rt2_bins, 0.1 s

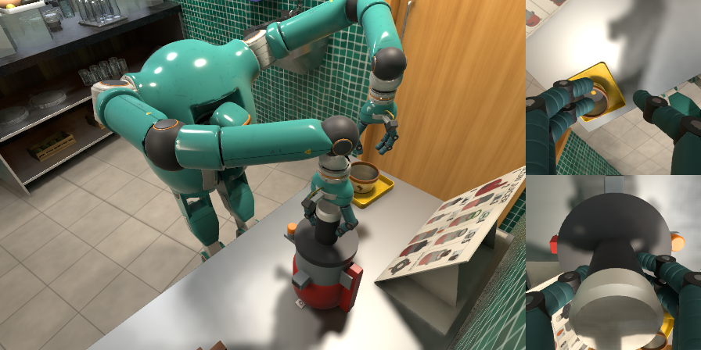R 551 -18 254, 0 1 -100, -99 -10 -1, 43, tips 0 -30 145, 12 30 146, -12 30 146. L 466 250 281, 0 0 -100, -56 -83 0, 40, tips 0 29 145, 12 -28 147, -12 -28 147. Base. Camera 827 -401 802, -60 46 -65, 64 76 -6

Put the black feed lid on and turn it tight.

0 128 128 128 128 128 128 199 128 128 128 128 128 128 128 128 128 128 128 128 128 128 128 174 128 128 128 128 128 128 128 128 128 128 128 128
